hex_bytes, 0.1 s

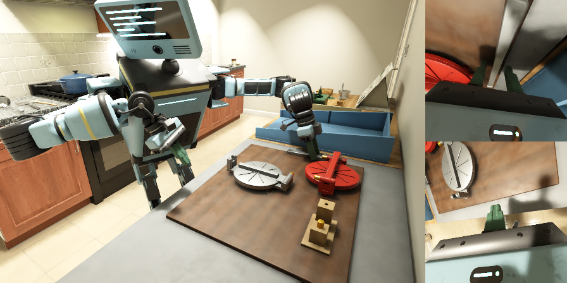R -93 338 658, 51 86 3, -52 34 -78, 0. L 380 418 839, 31 93 -21, 56 0 83, 40. Base. Camera 452, -1 39 92, 100 3 0

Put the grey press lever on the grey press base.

800800800800800800FFF809800815800800800A3F800800800
